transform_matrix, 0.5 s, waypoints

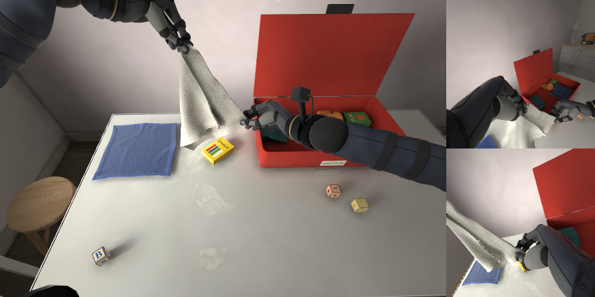R 557 13 277, 4 86 -51, 100 -5 -1, 0, tips 16 43 122, 21 58 125, 5 55 124, -13 53 122, -27 55 109. L 580 154 464, 2 -59 -81, -95 24 -20, 0, tips 13 -37 125, 17 -50 125, 4 -49 127, -13 -47 122, -28 -49 110. Base. Head 8 50. Camera 127 11 671, 64 9 -77, 14 -99 0
right matrix: 0.032 0.999 0.042 0.557 0.508 -0.052 0.860 0.013 0.861 -0.006 -0.509 0.277; gripper: 0.000; thumb: 0.016 0.043 0.122; index: 0.021 0.058 0.125; middle: 0.005 0.055 0.124; ring: -0.013 0.053 0.122; little: -0.027 0.055 0.109
left matrix: -0.309 -0.951 0.018 0.580 -0.769 0.239 -0.593 0.154 0.559 -0.197 -0.805 0.464; gripper: 0.000; thumb: 0.013 -0.037 0.125; index: 0.017 -0.050 0.125; middle: 0.004 -0.049 0.127; ring: -0.013 -0.047 0.122; little: -0.028 -0.049 0.110
base: 0.000 0.000 0.000
head: 0.140 0.873

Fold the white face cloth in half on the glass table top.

right matrix: -0.040 0.999 0.006 0.543 0.673 0.022 0.739 -0.031 0.739 0.034 -0.673 0.289; thumb: 0.018 0.058 0.115; index: 0.020 0.045 0.120; middle: 0.004 0.053 0.123
left matrix: -0.280 -0.960 0.011 0.558 -0.821 0.234 -0.520 0.155 0.497 -0.155 -0.854 0.429; thumb: 0.018 -0.064 0.114; index: 0.019 -0.036 0.120; middle: 0.005 -0.040 0.122; ring: -0.013 -0.048 0.122; little: -0.028 -0.050 0.109
